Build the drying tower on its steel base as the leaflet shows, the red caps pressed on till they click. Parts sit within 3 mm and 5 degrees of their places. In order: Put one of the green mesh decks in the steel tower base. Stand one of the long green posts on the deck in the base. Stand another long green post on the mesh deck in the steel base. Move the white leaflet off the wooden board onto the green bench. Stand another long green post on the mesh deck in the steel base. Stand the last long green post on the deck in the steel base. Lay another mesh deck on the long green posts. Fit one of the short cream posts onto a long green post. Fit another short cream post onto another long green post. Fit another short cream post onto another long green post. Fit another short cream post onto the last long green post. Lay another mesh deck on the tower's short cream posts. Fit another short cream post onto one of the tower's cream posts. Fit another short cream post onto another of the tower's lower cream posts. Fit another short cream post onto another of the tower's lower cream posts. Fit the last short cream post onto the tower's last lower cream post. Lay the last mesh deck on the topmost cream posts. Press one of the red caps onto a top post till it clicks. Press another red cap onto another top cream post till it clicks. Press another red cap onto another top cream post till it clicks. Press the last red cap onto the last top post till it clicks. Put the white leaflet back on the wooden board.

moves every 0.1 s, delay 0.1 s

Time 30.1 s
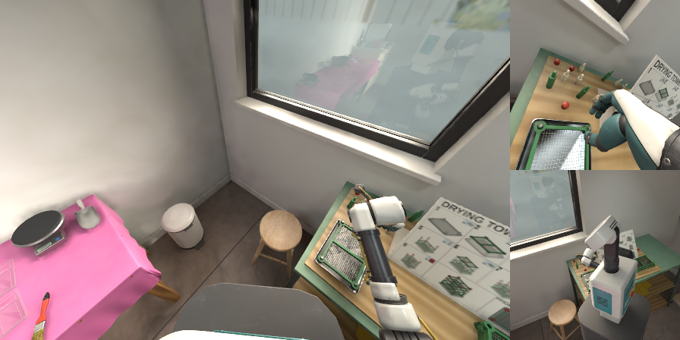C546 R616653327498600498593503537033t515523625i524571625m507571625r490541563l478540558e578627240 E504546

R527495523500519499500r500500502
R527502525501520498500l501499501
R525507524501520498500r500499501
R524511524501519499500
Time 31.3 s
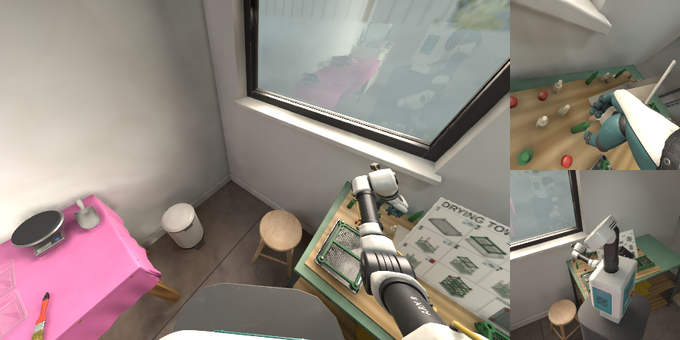C546 R637659345499600500599500485033t515523625i524571625m507571625r490540566l479539560e577614276 E504546

R499507499
R499517499500501499500
R499527499
R498531499t500501500
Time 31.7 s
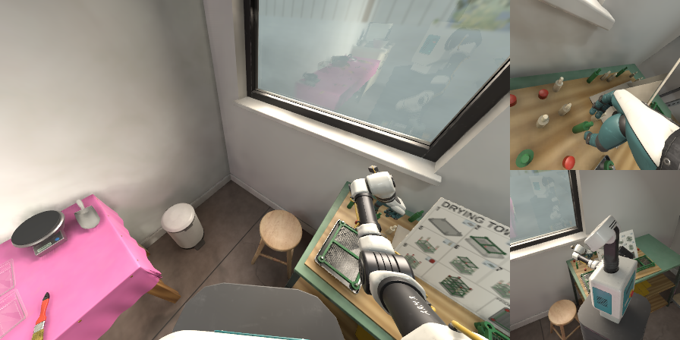C546 R637664345500600500599500485033t515523625i524571625m507571625r490540566l479539560e576614276 E504546

R498529499t500506499i499498500m499497499l500500499
R499522499t500505500i500495500m500495500l500501500
R499513499t500505500m500495500l500500501
R499507498t500503500i500495500m500496500l500500501
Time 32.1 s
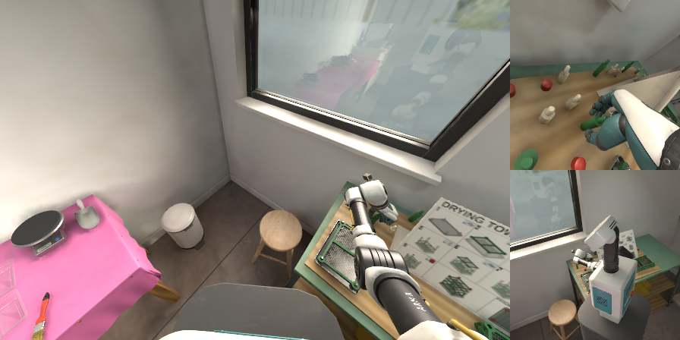C546 R637675345500600500599500485025t515527624i524568625m506567625r490540566l479539559e574613278 E504546

Rt500504500i500495500m500495500
R499499499t500504500i500495500m500495500
Ri500495500m500495500
Rt500504500i500495500m500495500
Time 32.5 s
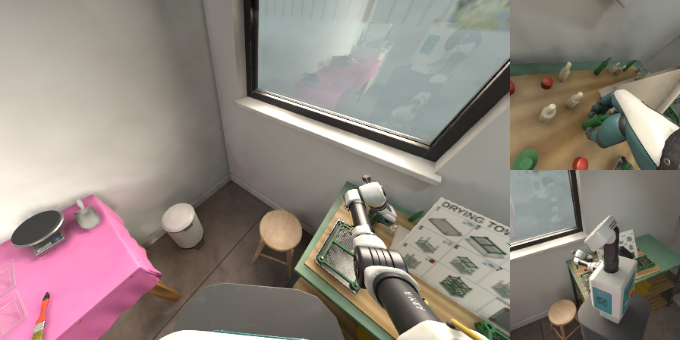C546 R637677345500600500599500485016t515531624i524562625m506562625r490540566l479539560e574613279 E504546

Rt500499500i500497500m499500500
Rt500507498i499498499m500498499l500500499
Rt501514496i499495498m500495497r500500497l500500497
Rt501516495i499494498m500493497l501500497
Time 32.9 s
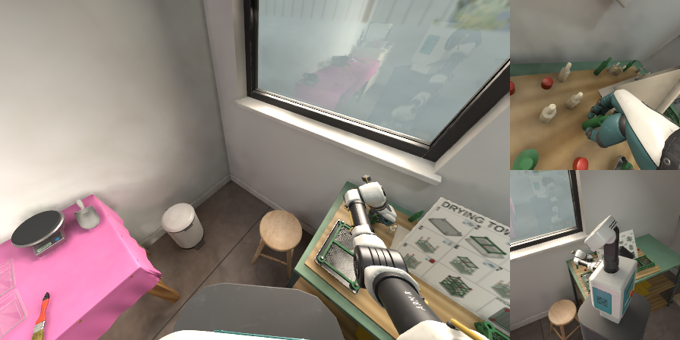C546 R637677345500600500599500485014t515531624i524560626m506561625r490540566l479539560e574613279 E504546

Rt501511497i499495498m500495498r500500497
Rt501511497i499494498m499494498r500500497l501501497
hold
R499497498r500500497
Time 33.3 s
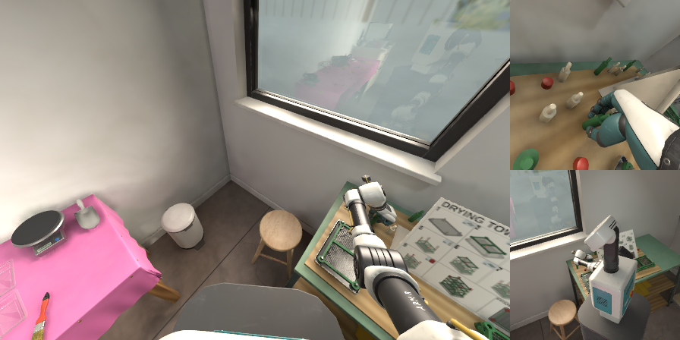C546 R637677345500600500599500485012t515533624i524560625m506560625r491540562l479540556e574613279 E504546

Rr500500497l500500498
hold
hold
R497489499500499500500r499501498l500501498
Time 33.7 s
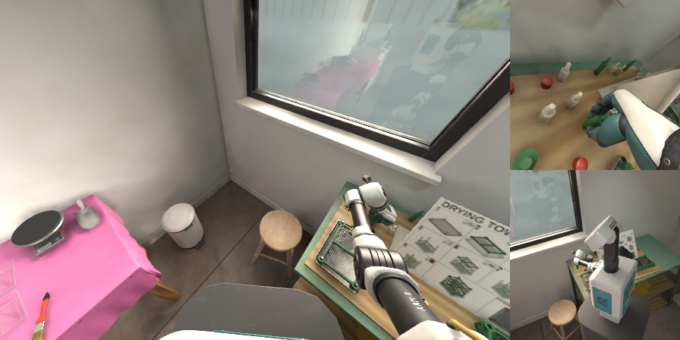C546 R637677345500600500599500485012t515533624i524560625m506560625r491540559l479540553e574613278 E504546

R493481500500497500500
R482474502500493500500
R471472503500488500500r500502499l500501499
R463471503500485500500t501512496i498494498m500493497
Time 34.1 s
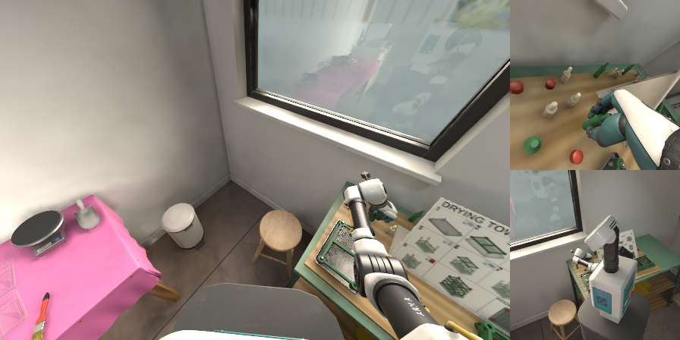C546 R633670346500600500600500491012t515533624i524560625m506560625r490541557l478541552e573616275 E504546

R460473500500483500500t502514496i498493498
R455480495500482500500t502516495i498492498m500492497r500501499
R453489490500482500500i498492497m500492496
R451498487500483500500
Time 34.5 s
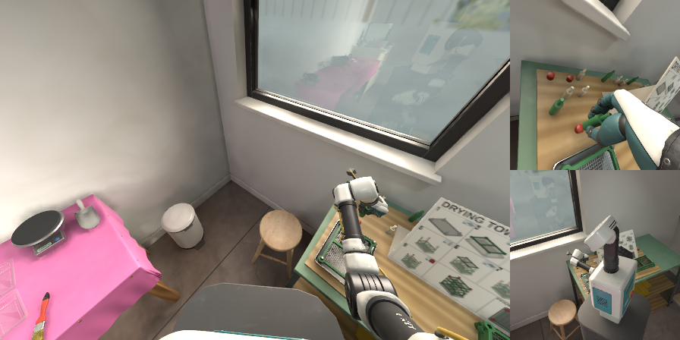C546 R616661345501600500599499515012t515533624i524560626m506560625r490542556l478542551e568623266 E504546

R455503487500484500500
R465507489500488500500
R477508493500492501500t501513496i499493498m500493498
R489505497t501511497i499494498m500494498
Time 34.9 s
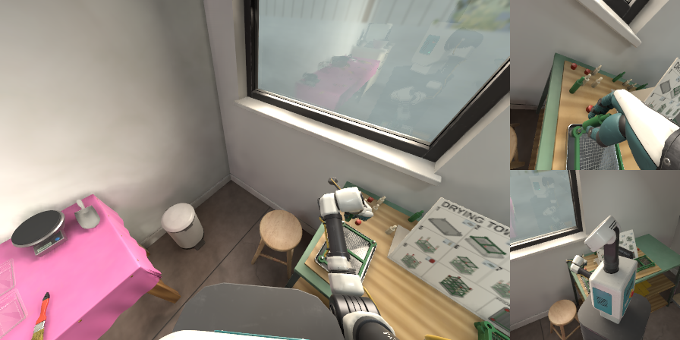C546 R601663341501600500594499534012t515533624i523560625m506560625r490543556l478542551e557630256 E504546

hold
R499499500500500500500i499494498
hold
hold
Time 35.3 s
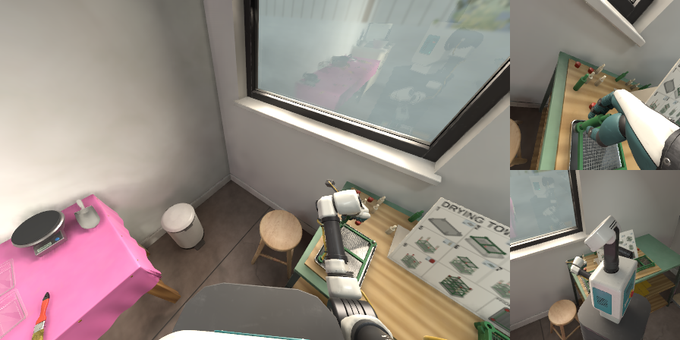C546 R599664341500600500593500536012t515533624i523560625m506560625r490543556l478542551e556630255 E504546

hold
hold
R499499500
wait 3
R498500500499500499500
R498502500499500498500
R498503500499500498500
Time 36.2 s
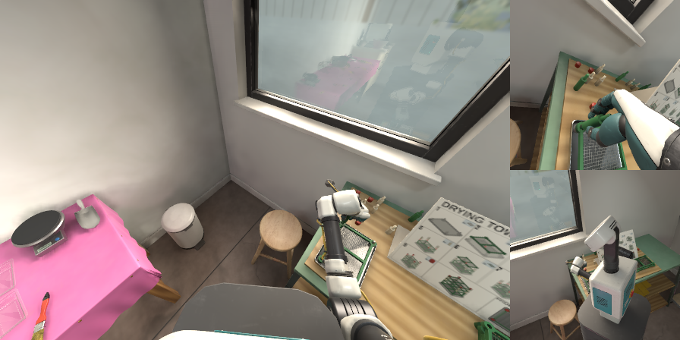C546 R599664341501600500593500536012t515533624i524560625m506560625r490543556l478542551e555630255 E504546

R498504500t500511496
R499504500
R499504499
R499504499
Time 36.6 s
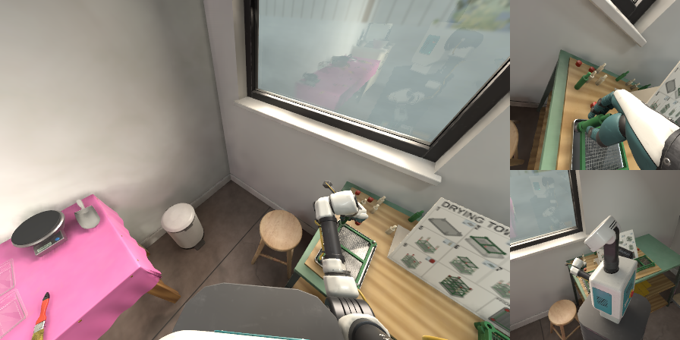C546 R599666341502600499593498536012t515533624i524560625m506560625r490543556l478542551e554630255 E504546

R499504499
R499504499
R499504499
R498503499
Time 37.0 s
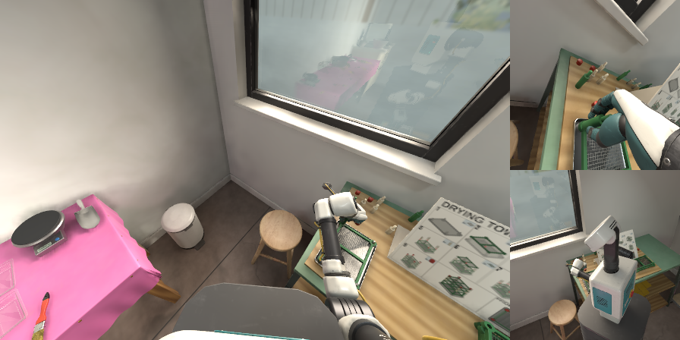C546 R599669341502600499593498536012t515533624i524560625m506560625r490543556l478542551e554631255 E504546

hold
Rt500512497i499494498m500493497
Rt500514496i499493498m500492497
Rt501516495i499492497m500491496
Rt501512496i499494498m500493497
R499500499t500504499i499498499m500498499
R499499499t500499500i500501500m500501500
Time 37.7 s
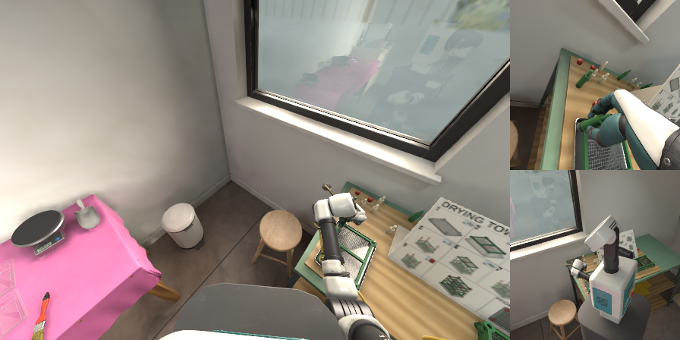C546 R599669341502600499593498536012t515533624i524560625m506560625r490543556l478542551e554631255 E504546

Rt500496500i500503500m500503500
R499497499t500499500i500501500m500501500
R499489500t500498500i500502500m500502500
R498479503500498500500t500493500i500509500m500509500r500499502l500499501
R496473512500493500500m500508500r500498506l500500503
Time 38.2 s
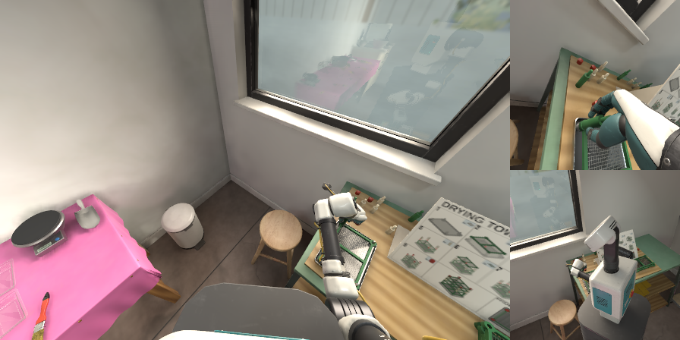C546 R599668341502600499593499536017t515531624i524562625m506563625r490543556l478542551e554631255 E504546

R495472520500487500500t500494500r500499505l500499504
R495470529500483500500m501502500r500499503
R498468533500480500500r500500502l501498505
R503470534500479501500r500500502l501498503
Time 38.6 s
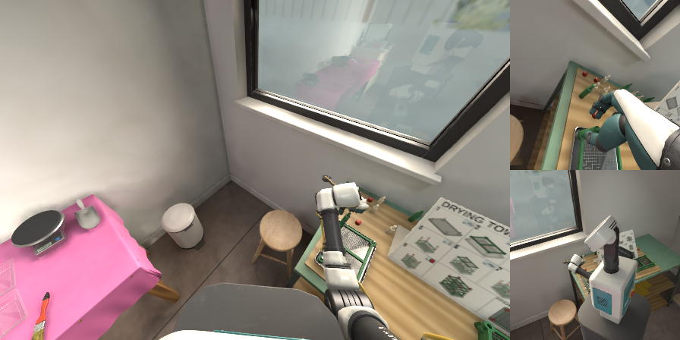C546 R597658348502600499587499550032t515524624i524571625m506570625r490541561l478541555e555629260 E504546

R510473532500480501500r500500502l501499503
R520480526501480501500r500500502l500500502
R527489519501480501500r500500502
R532500511501480501500r500500502l500500501
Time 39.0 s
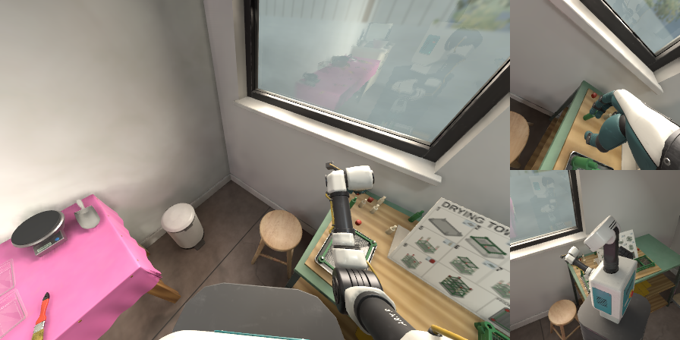C546 R601648361501600499569500572033t515523624i524571625m507571625r490541563l479539559e563623270 E504546

R533509506501480500500r500500502
R531517503501480500500
R525522502500481500500
R517523501500485501500
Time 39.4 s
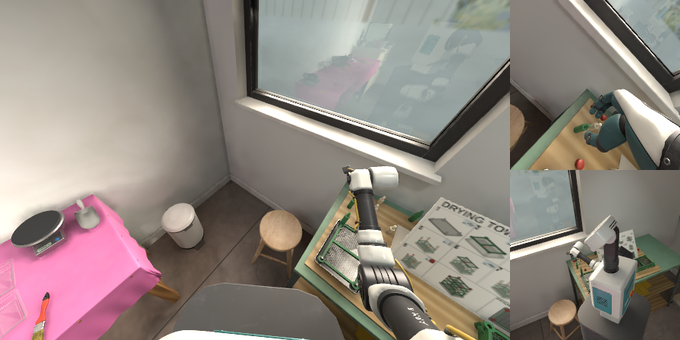C546 R614651365501600500546500589033t515523624i524571625m507571625r490541566l479539560e576618269 E504546

R508519500501491501500
R503511499501496500500
hold
hold
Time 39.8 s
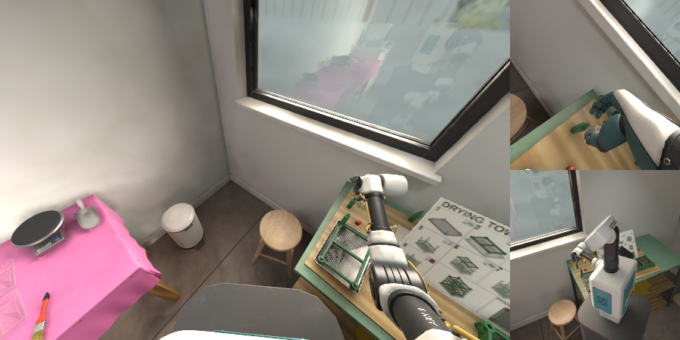C546 R619659365500600500532500595033t515523624i524571625m507571625r490541566l479539560e580616269 E504546

hold
hold
R499508499
R499518500
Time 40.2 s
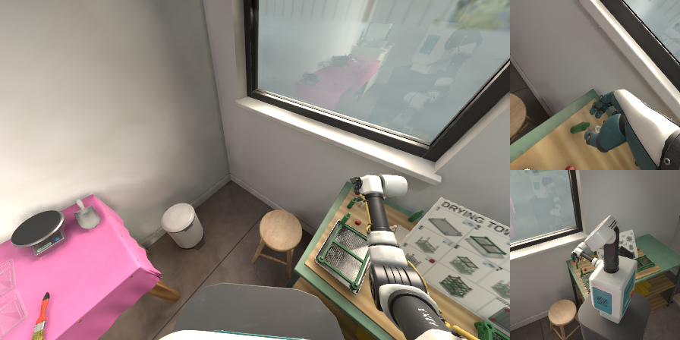C546 R619659366500600500532500595033t515523624i524571625m507571625r490541566l479539560e580616269 E504546

R498528499
R499530499t500503500i500497500m500497500
R499529499t501504500i499498500
R499522499t500504500i500496500m500495500
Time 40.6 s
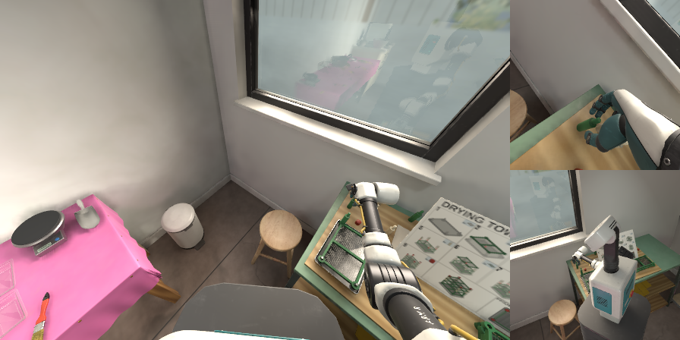C546 R619671365500600500532500595030t515524624i524570625m507570625r490541566l479539560e578617270 E504546

R499513499t500503500i500496500m500495500
R499507499t500503500i500496500m500495500
R499502499t500503500i500496500m500495500
Rt500503500i500496500m500495500
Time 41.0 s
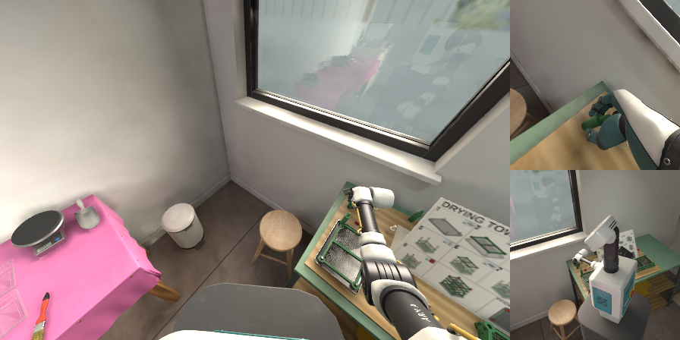C546 R619677366500600500532500595021t515528624i524565625m507564625r490541566l479539560e577617271 E504546

Rt500503500i500496500m500495500
Rt500503500i500495500m500495500
Rt500499500i500495500m500499500
Ri500495500m500500499
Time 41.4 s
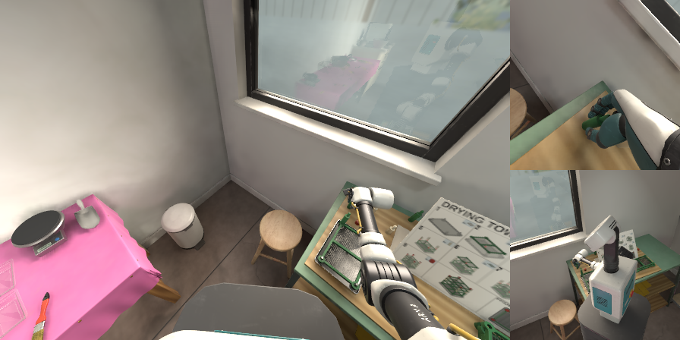C546 R619677366500600500532500595015t515530624i524560625m507559626r490541566l479539560e577617271 E504546

Rt500503500i499499500m500497499
Rt501511498i499498499m499494498r500500498l500500499
Rt501513497r500500497l501500497
R497493498500499500500t501513496i499495498m499493497
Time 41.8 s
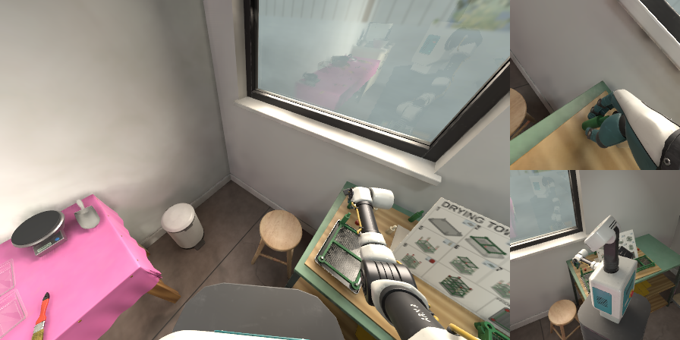C546 R619677366500600500532500595013t515531625i524559626m506558626r490541565l478539559e577617271 E504546

R494483497500498500500r500500497
R485472494500496500500i499493498m500492497r500500497l501500498
R473465490500493500500t500512497l500500498
R462463486500490500500r500500497l500500498
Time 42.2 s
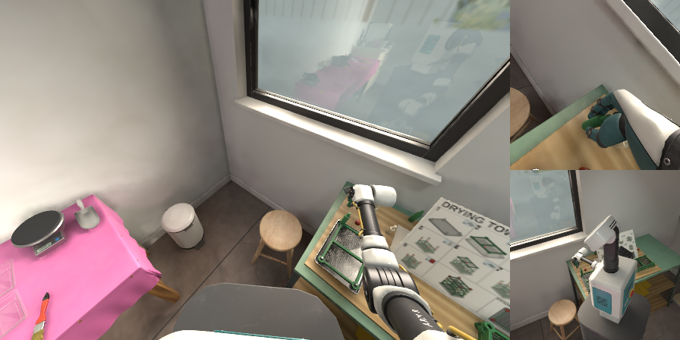C546 R615670364500600500528500596012t515532624i524559625m506558626r490540561l479539556e577618268 E504546

R456463483500488500500t501515495i499493497m500491496l500500498
R454469477500487501500t501517495r500501497l500501498
R454480467499487501500t501518494i498492497l500501498
R458490457499488501500m499490495r499501498l500501498
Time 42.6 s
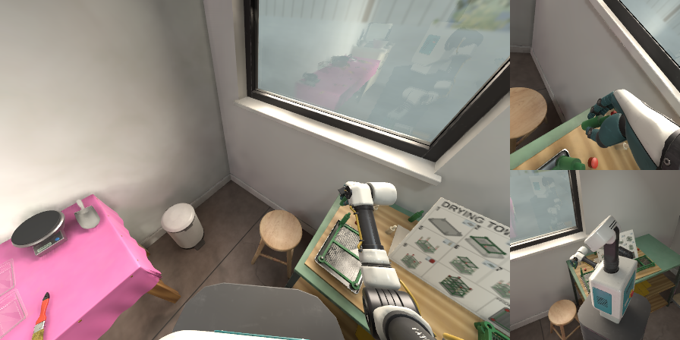C546 R599657357501600501513499599012t515532624i524558625m507558626r491541558l479540553e576624258 E504546

R462498451499489501500r499501498
R466503448500490501500
R468506448500491501500r500501499l500501499
R469507447499491501500
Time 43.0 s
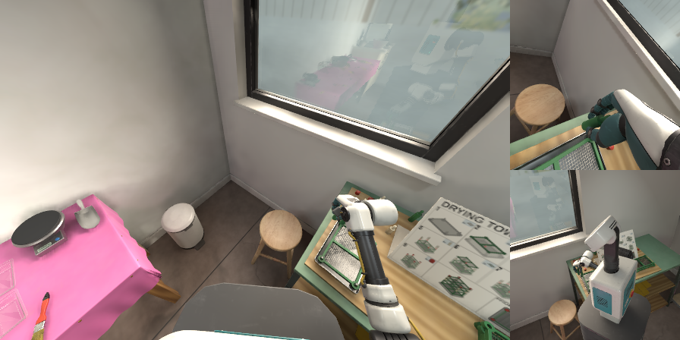C546 R584657337500600501498499600012t515532624i523559625m506558626r490542556l478541552e574629240 E504546

R469507447499491500500
R470509447499491500500
R470510448500492501500
R474510454500493501500
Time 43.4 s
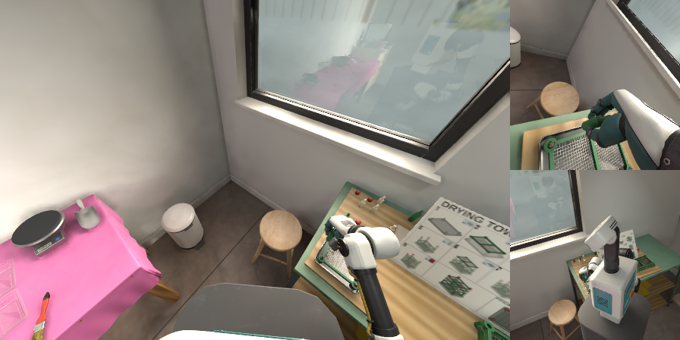C546 R572660316501600500486500599012t515532624i523559625m506558626r490542556l478542551e571629218 E504546

R480510465500495500500
R488507479499497500500
R494504492
hold
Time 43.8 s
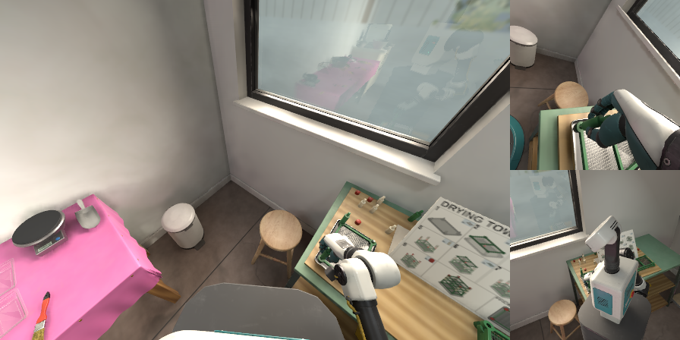C546 R566664304500600500480500598012t515532624i523559625m506558626r490542556l478542551e565626203 E504546

hold
R499499501
hold
hold
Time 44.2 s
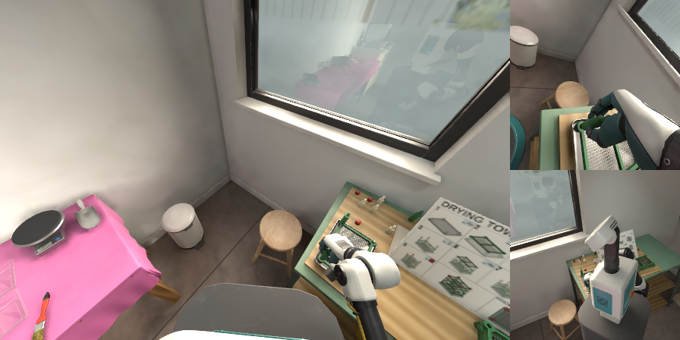C546 R565664304500600500480500598012t515532624i523559625m506558626r490542556l478542551e564626202 E504546

hold
hold
R499500502t500517494i499493497r500501500
hold
hold
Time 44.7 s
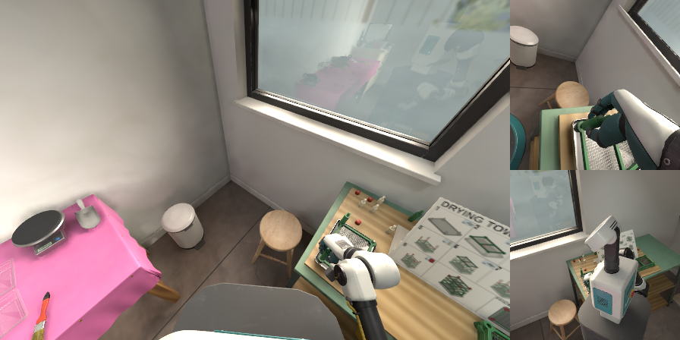C546 R565664304500600500480500598012t515532624i523559625m506558626r490543556l478542551e564626203 E504546

hold
R498500501500500499500
R498502503500500498500
R498503503500500497500
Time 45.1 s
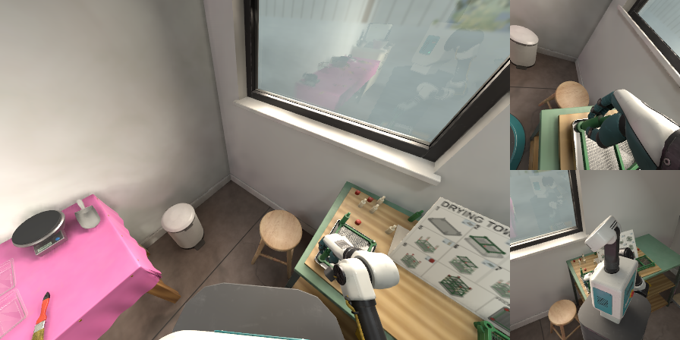C546 R565665304501600500480500598012t515532624i524559625m506558626r490543556l478542551e563627203 E504546

R499504503
R499505501
R499505501
R499504500
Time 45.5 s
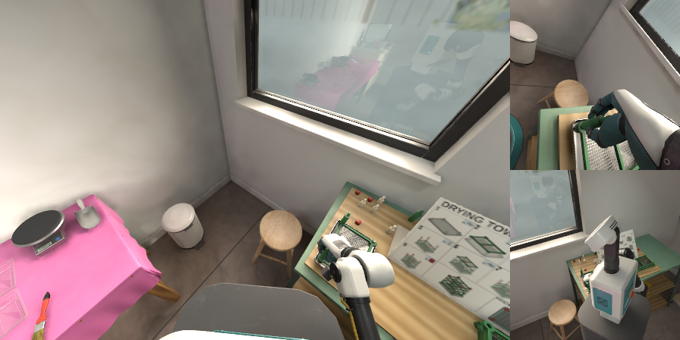C546 R565667305503600500480501598012t515532624i524559625m506558626r490543556l478542551e560628204 E504546

R499504500
R499505500
R499505501
R499504501
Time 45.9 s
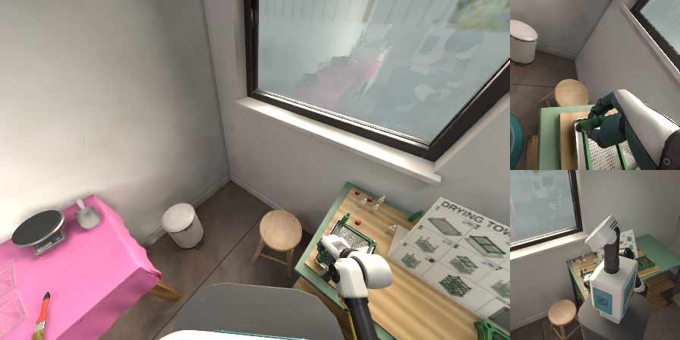C546 R565669305503600500480501598012t515532624i524559625m506558626r490543556l478542551e559628203 E504546

hold
Rt499517495i499494499m499490495
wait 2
R499500500t500514496i499495498m500491496
R499499500t500505499i500498500m500497499
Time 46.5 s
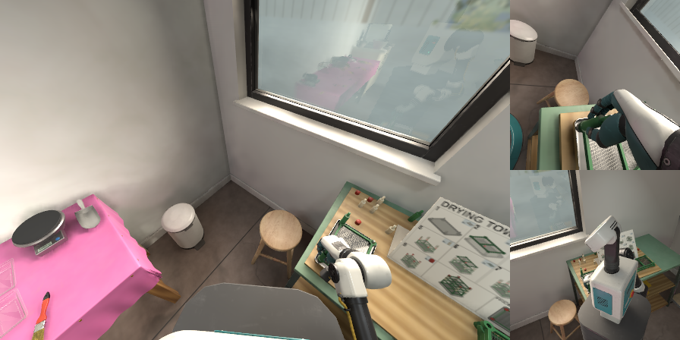C546 R565669305503600500480500598011t515532624i524558625m506558625r490543556l478542551e559628204 E504546

Rt500499500i500501500m500501500
R499498501
R500491501t500498500i500503500m500502500
R502483502t500496500i500504500m500504500
R511478506499502500500t500489499i500513499m500514499r500500503l501498502
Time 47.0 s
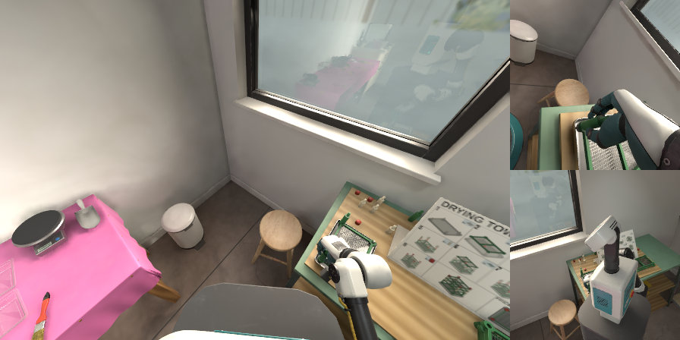C546 R565668304503600500480501598016t515529624i524560626m506560626r490543556l478542551e559628203 E504546

R521478511498504500500t500491500i500511500r500500504l501498505
R532477517497505500500t500495500m500508500r500499503l500499504
R538476520497506500500i500502500r500498506l500499503
R541474524497507500500r500499504l500500502
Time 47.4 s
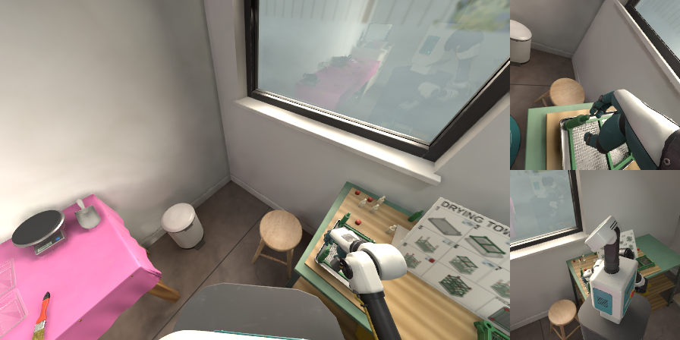C546 R573660308503600498484503599037t515520624i524572626m506573625r490543560l479540555e576624207 E504546

R539474526498507500500
R536473530497508500500r500500502l500500502
R533473532497508500500
R529473537497508501500l500500502
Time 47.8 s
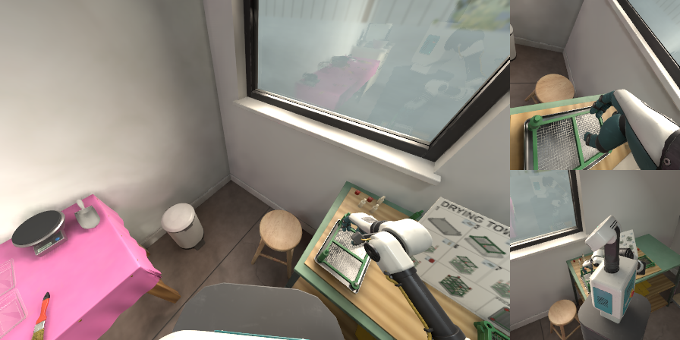C546 R589650317502600493494507600036t515521624i524572625m506572626r490542564l478539557e599612218 E504546

R526475540497508500500r500499501
R525477540497508500500
R525480537497508500500r500499501l501500501
R524485528498506500500
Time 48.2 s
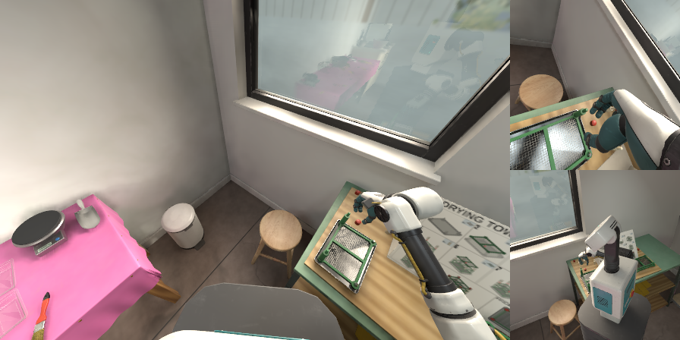C546 R601640332500599489505511599036t515521624i524572625m506572626r490540565l478539559e600613237 E504546

R519489519499504500500
R510494508
R502496502
R499498499
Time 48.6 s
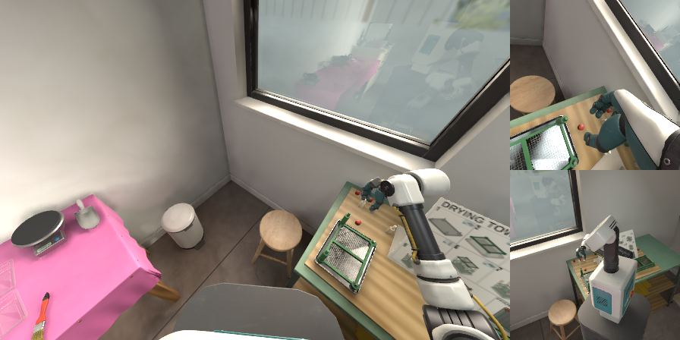C546 R609636341498599486512514598036t515521624i524572625m506572626r490540566l479539559e598612249 E504546

hold
hold
hold
hold
hold
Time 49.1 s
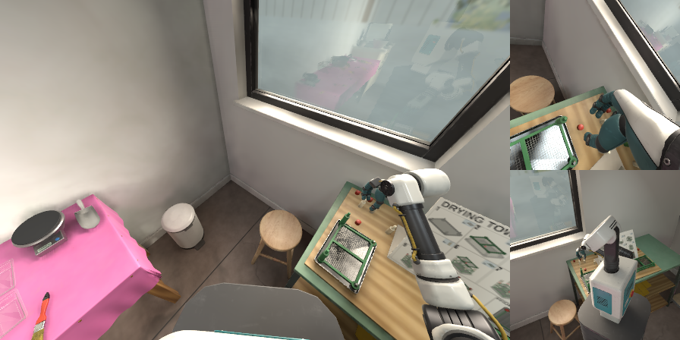C546 R609636341498599487512513598036t515521624i524572625m506572626r490540566l479539559e598612249 E504546

R500498499
hold
hold
hold
B499498498
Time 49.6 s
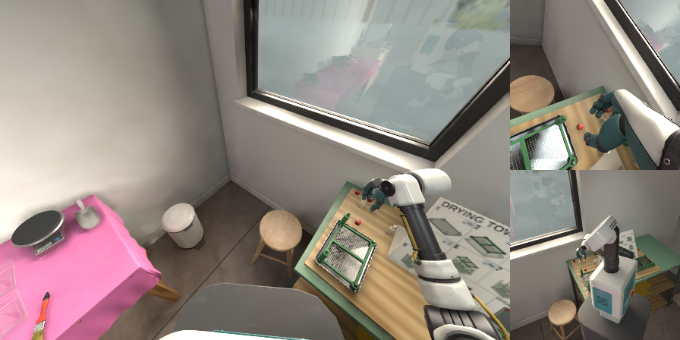C546 R610636341498599487512513598036t515521624i524572625m506572626r490540566l479539559e598612249 E504546

B496493491
B492486482
B488479473
B485473466
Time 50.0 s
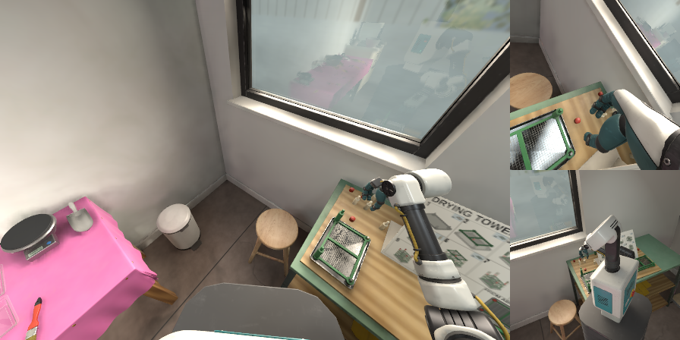C546 R611636340498599486512514598036t515521624i524572625m506572626r490540566l479539559e599612249 E504546

B482469461
R499498499 B481466458
B480466457
B481468459
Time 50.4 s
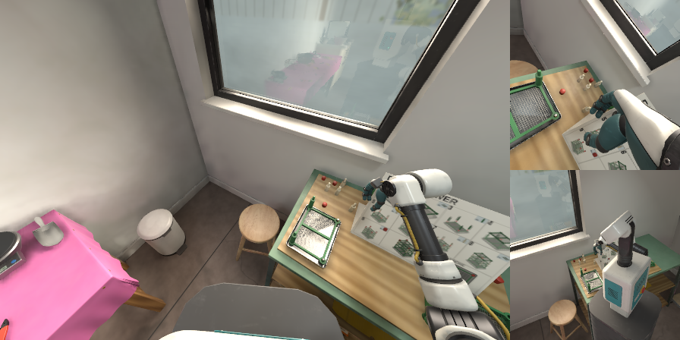C546 R610636340498599487512513598036t515521624i524572625m506572626r490540566l479539559e597612251 E504546

B483472464
B486476470
B490483478
B495490487
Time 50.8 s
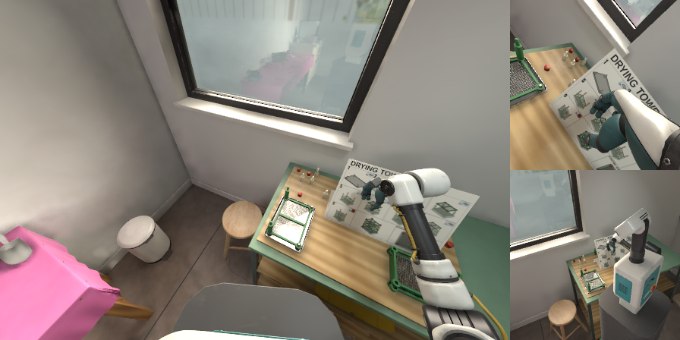C546 R609636341498599487512513598036t515521624i524572625m506572626r490540566l479539559e596613251 E504546

hold
hold
hold
hold
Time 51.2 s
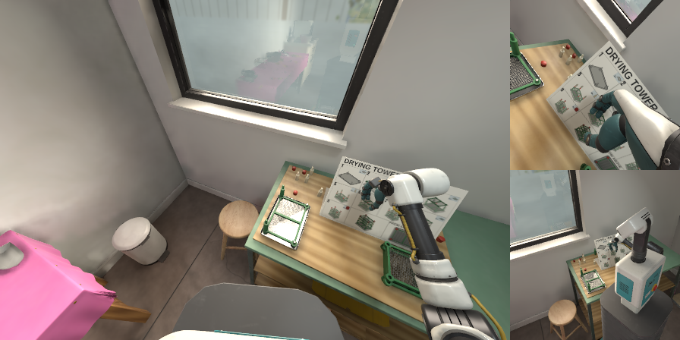C546 R609636341498599487512513598036t515521624i524572625m506572626r490540566l479539559e598613249 E504546

hold
hold
hold
hold
